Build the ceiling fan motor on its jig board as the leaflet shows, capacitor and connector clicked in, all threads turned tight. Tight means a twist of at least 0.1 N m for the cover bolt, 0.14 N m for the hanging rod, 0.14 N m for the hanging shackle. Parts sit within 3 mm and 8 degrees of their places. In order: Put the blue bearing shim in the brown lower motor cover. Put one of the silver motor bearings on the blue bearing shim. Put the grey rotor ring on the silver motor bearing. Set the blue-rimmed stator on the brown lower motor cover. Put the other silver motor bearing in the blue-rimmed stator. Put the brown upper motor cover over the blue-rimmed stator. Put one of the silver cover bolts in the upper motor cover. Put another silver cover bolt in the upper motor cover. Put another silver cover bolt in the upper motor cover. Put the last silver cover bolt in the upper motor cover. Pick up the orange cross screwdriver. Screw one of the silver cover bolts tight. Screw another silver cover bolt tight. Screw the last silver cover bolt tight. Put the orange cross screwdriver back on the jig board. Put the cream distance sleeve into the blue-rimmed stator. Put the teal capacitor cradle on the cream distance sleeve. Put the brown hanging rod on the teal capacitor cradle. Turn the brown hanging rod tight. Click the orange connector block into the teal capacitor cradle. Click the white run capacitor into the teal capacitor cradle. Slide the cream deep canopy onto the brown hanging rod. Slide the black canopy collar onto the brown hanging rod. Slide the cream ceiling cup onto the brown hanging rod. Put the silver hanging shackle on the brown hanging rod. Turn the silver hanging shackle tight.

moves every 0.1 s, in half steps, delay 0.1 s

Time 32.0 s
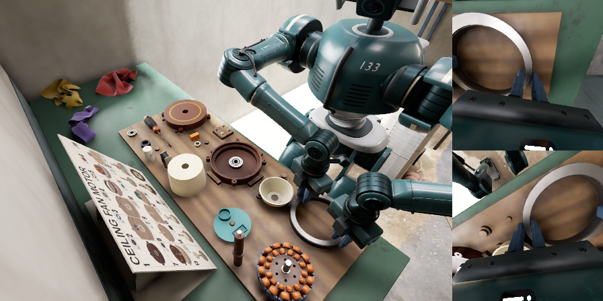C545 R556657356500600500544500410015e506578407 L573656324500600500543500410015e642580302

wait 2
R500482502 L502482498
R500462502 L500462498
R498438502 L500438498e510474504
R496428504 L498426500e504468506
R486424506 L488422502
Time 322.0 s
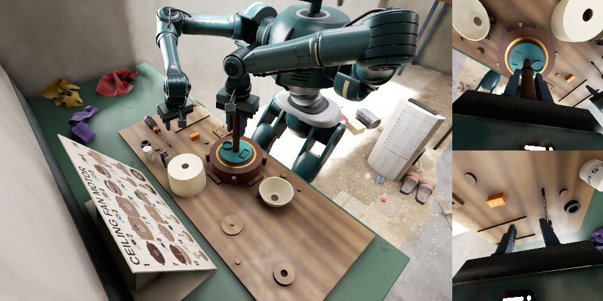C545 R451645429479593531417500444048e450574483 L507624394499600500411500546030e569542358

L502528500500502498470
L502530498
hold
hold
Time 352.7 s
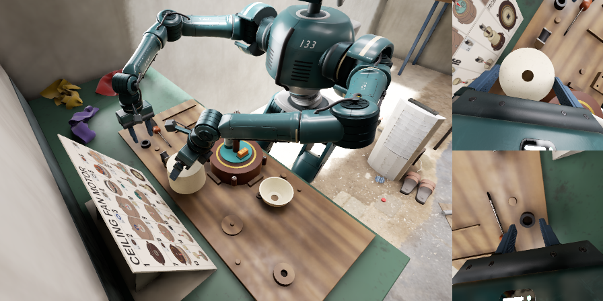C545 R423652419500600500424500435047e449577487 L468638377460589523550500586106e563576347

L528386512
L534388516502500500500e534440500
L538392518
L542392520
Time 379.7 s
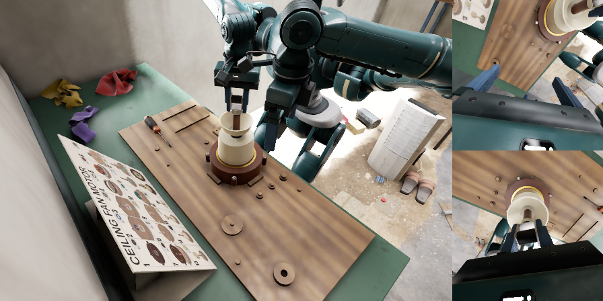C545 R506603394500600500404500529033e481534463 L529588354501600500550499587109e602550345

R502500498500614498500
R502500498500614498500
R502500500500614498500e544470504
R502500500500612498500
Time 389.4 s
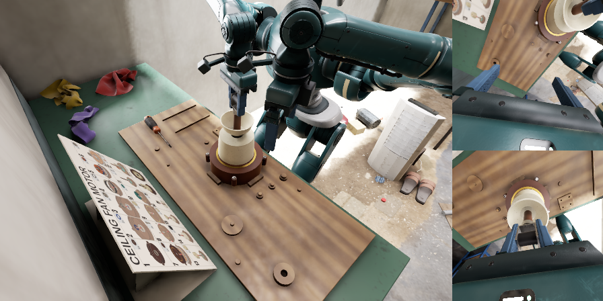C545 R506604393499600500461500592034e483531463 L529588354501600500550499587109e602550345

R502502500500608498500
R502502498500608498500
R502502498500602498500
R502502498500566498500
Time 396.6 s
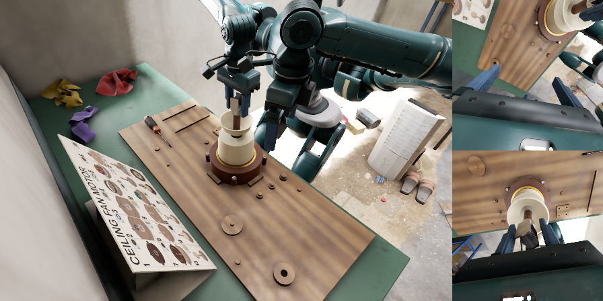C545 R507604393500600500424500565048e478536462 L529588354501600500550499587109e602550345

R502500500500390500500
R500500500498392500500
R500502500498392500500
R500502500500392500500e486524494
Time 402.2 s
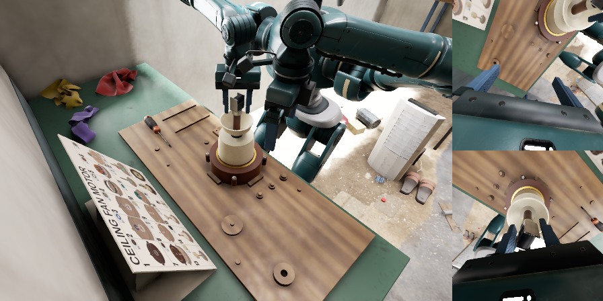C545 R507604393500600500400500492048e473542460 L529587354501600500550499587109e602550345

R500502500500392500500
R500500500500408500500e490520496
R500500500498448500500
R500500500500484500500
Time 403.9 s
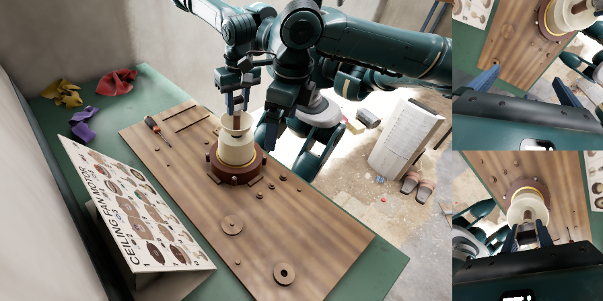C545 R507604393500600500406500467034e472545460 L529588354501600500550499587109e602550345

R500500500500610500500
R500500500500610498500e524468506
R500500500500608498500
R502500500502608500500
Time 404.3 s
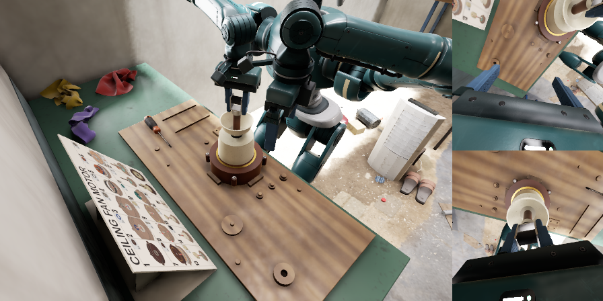C545 R506604393500600500410500543034e476539461 L529588354501600500550499587109e602550345

R502500498502608500500
R502500500500610498500
R500500500500608498500
R502500500500610498500e540468506
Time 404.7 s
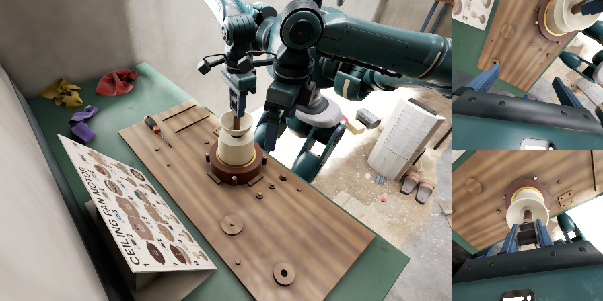C545 R507604393499600500466500594034e482533462 L529588354501600500550499587109e602550345

R502500498500608500500
R502500498500610500500
R500500500500592498514
R500500500500552498500
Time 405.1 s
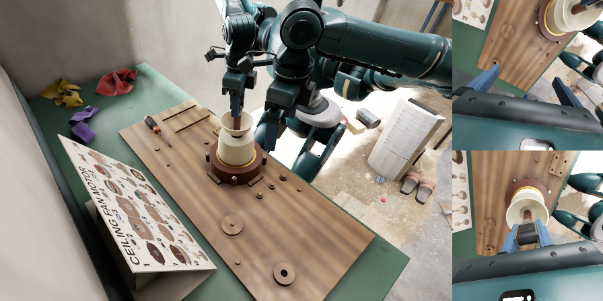C545 R507604393499600500543500590034e491526463 L529588354501600500550499587109e602550345

hold
hold
R498500500500482500500
R500500500500444500500
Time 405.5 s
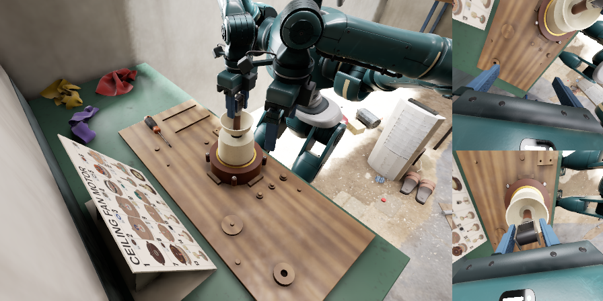C545 R507604393500600500563500578048e493525463 L529588354501600500550499587109e602550345

R500500500500408500500
R500500500498394500500
R498500500498392500500
R500500502500392500500
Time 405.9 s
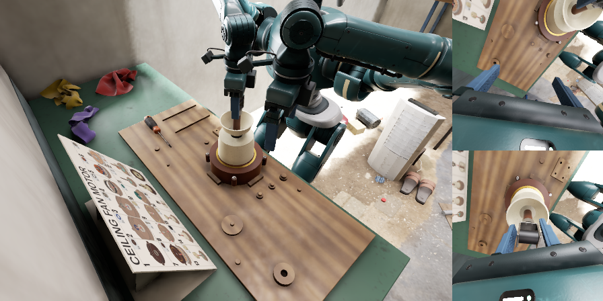C545 R507604393500600500512500599048e486529463 L529588354501600500550499587109e602550345

R500500500500392500500
R500500500498390500500e472526496
R500500500498392500500
R500500500500390500500
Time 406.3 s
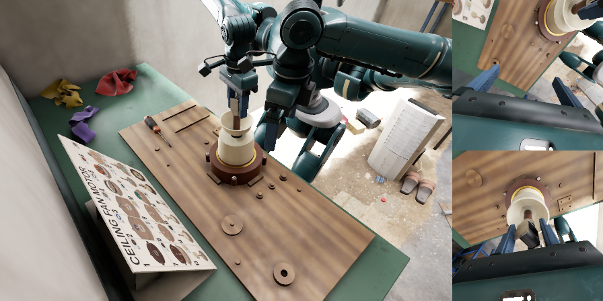C545 R507604393500600500439500579048e479535462 L529588353501600500550499587109e602550345

R500502500500392500500
R500502500498392500500
R500500500498392500500e482524496
R500498500500392500500
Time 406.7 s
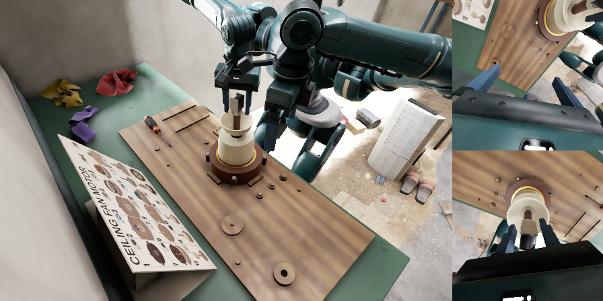C545 R507605393500600500401500512048e474542461 L529588353501600500550499587109e602550345

R500500500500392500500
R500502500500392500500
R498500500498408500500
R500500500498448500500
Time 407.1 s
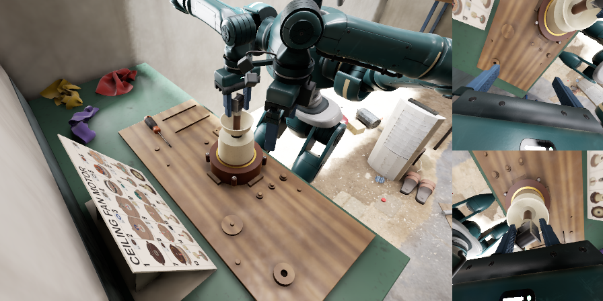C545 R507605393500600500421500438048e470548459 L529588354501600500550499587109e602550345

R500500500
hold
R500500500502500500481
hold
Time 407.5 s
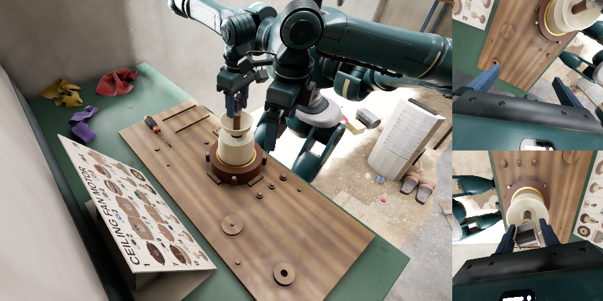C545 R507604393500600499438500422048e469550459 L529588354501600500550499587109e602550345

hold
hold
hold
hold
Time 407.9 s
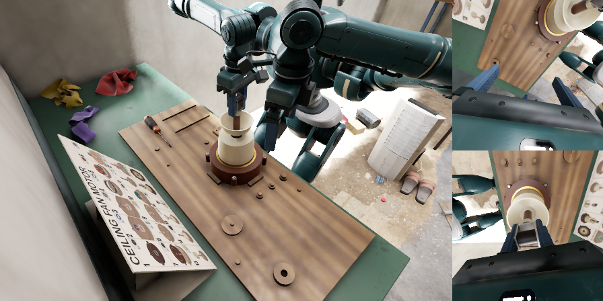C545 R507604393500600500438500422034e469550459 L529588354501600500550499587109e602550345

R500500500500518500494
R500500500500558500500e510480506
R500500500500592500500
R500500500500606500500
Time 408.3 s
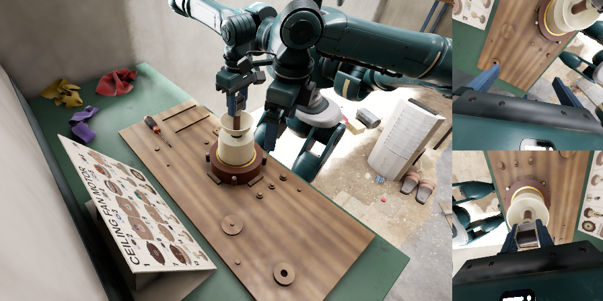C545 R507604393500600500425500434034e470548459 L529588354501600500550499587109e602550345

R500500500500608500500
R500500500500608500500
R500500500500608500500e522468506
R500500500500610500500
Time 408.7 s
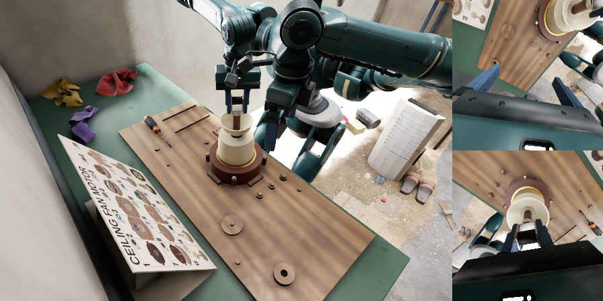C545 R507604393500600500400500505034e473542461 L529588354501600500550499587109e602550345

R500500500500610500500
R500500498500608500500
R500500498502608500500
R502500500500608500500e534468504
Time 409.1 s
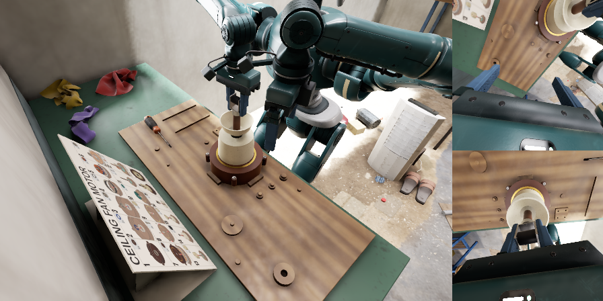C545 R507605393500600500433500574034e478536462 L529588354501600500550499587109e602550345

R502500500500610500500
R502500500500608498500
R500500498500608498500
R500502500500610498500
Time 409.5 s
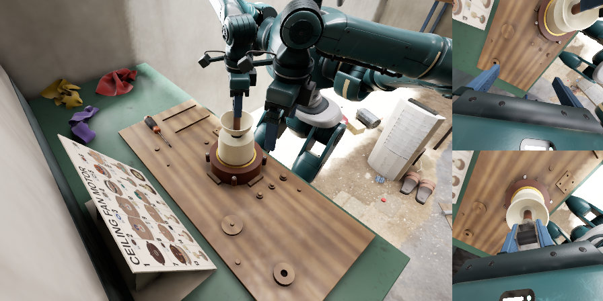C545 R507605393499600500505500600034e485530463 L529588354501600500550499587109e602550345

R500500500500592500500
R502500500500552500500
hold
hold
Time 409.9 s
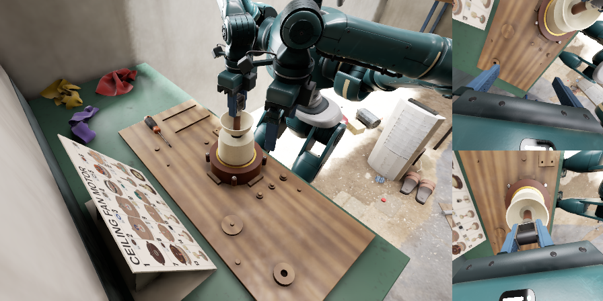C545 R507605393499600500562500578034e492525463 L529588354501600500550499587109e602550345

hold
hold
R500500500500500498500
R500500500500502498514
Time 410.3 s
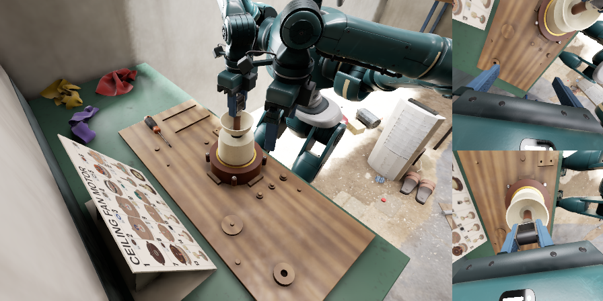C545 R507605393499600500563500578034e492525463 L529588354501600500550499587109e602550345

hold
R500500500500492500500
R500500500500454500500
R500500500500416500500e472518498
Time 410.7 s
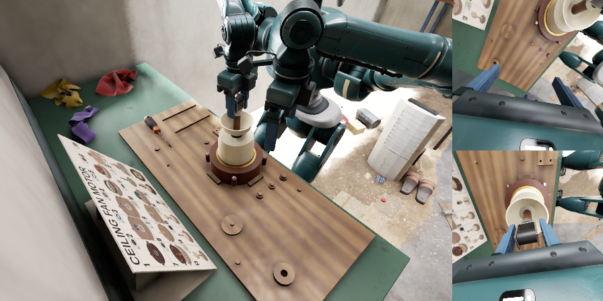C545 R507605393500600500562500579048e491526463 L529588354501600500550499587109e602550345

R498500500500396500500
R498500500500390500500
R500500500498390500500
R500502500498392500500
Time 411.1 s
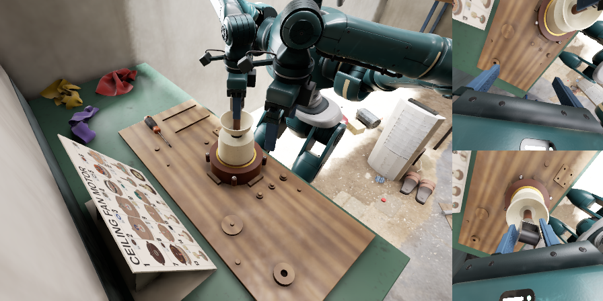C545 R507604393500600501498499600048e484531463 L529588354501600500550499587109e602550345

R500502500500392500500
R500500500500392500500e476526494
R500500500498392500500
R500500500498390500500
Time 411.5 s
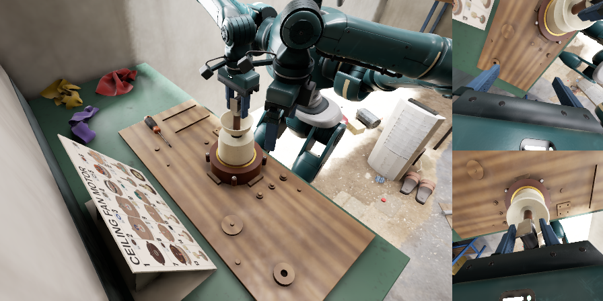C545 R507605393500600500429500570048e478537462 L529588354501600500550499587109e602550345

R500500500500390500500
R500500500500392500500
R500500500500392500500e484526494
R500500500500392500500
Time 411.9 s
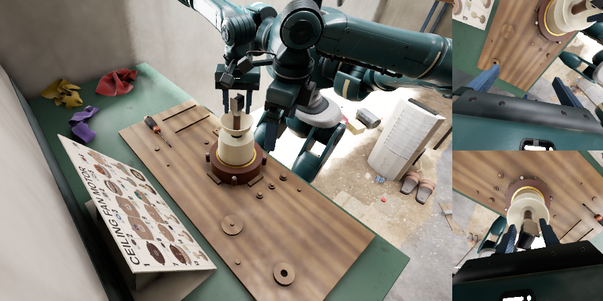C545 R507605393500600500400500498048e473543460 L529588354501600500550499587109e602550345

R500500500500390500500
R500506500498400500500
R500532500498436500500
R500554500
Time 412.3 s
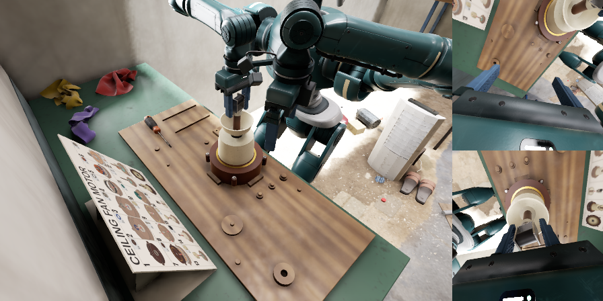C545 R507605393500600500429500430048e470549459 L529588353501600500550499587109e602550345

R500552500
R500534500e498508496
R500524500500500500500e500502498
R498530502502500500460
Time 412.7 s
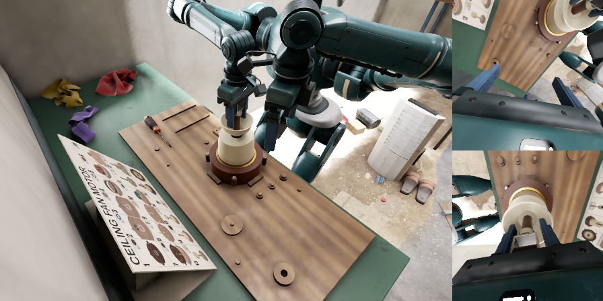C545 R507613393500600499437499422048e468553458 L529587354501600500550499587109e602550345

R498530500502500500460
R498530502502500500460
R500530502502500500461
R498530500
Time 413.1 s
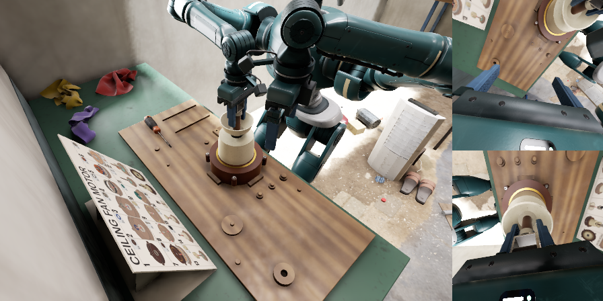C545 R507613393500600499437499422035e468553458 L529588354501600500550499587109e602550345

hold
R498530500502506500500
R498530500502538500500
R498530500502572500500
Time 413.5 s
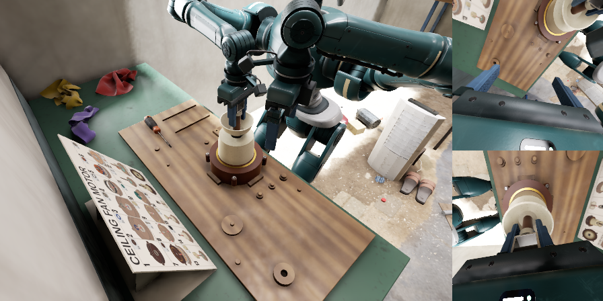C545 R507613393500600499434499425033e468553458 L529588354501600500550499587109e602550345

R498530500502590500500
R498530502502594500500
R498530502504594500500
R498530502504594500500e514482498
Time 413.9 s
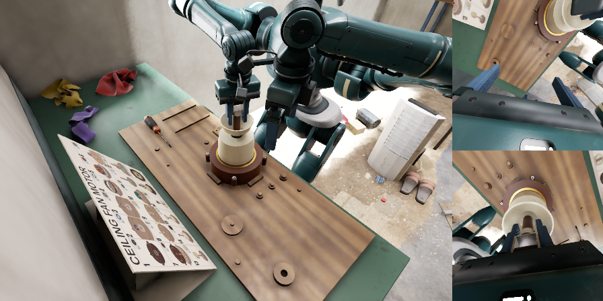C545 R507613393500600499403499478033e470550459 L529587354501600500550499587109e602550345

R500530502504594498500
R500530502502592498500
R500530502502580498500
R500532500502566498500
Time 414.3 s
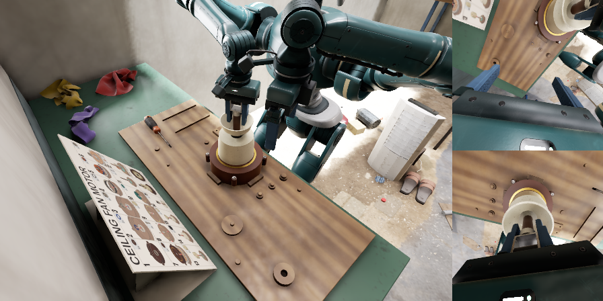C545 R507613393499600499409500542033e473544459 L529587354501600500550499587109e602550345

R500532500502558498500
R500532500502554498500
R500532502502536498500
hold
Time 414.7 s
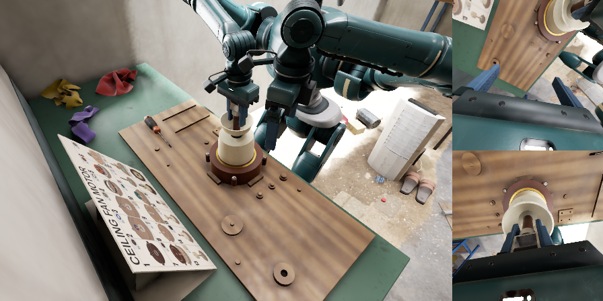C545 R507613393499600499432500573033e475541459 L529587354501600500550499587109e602550345

hold
hold
hold
R498502498500500500500
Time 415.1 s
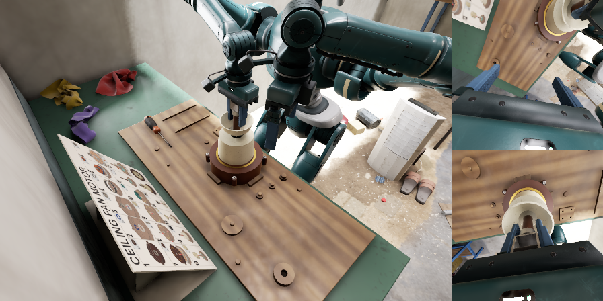C545 R507613393499600499433500575033e476541459 L529587354501600500550499587109e602550345

hold
hold
hold
hold
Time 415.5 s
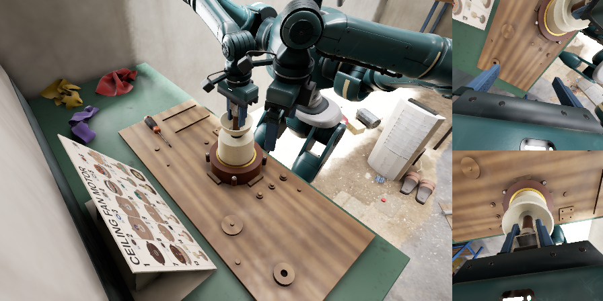C545 R506613393499600499433500574033e475541460 L529587354501600500550499587109e602550345

hold
hold
R500500500500500500500
hold
